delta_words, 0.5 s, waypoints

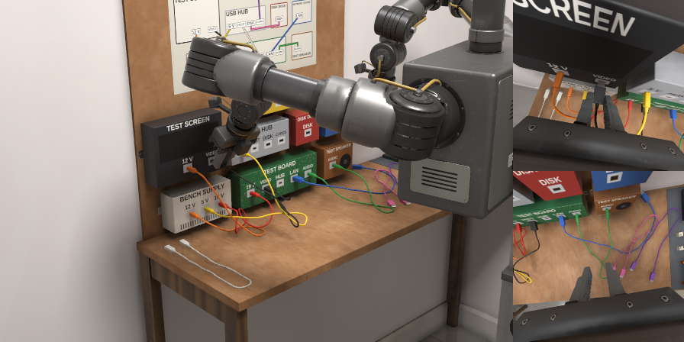R 279 565 1843, -19 97 18, 70 0 72, 26. L -99 592 1681, -38 81 45, 76 -1 65, 19. Base. Camera 780, -1 35 94, 100 2 0

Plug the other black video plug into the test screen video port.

R right 0 tipaway 0 L left 8 up 2 away 10 tipaway 0 close 9 B500500500
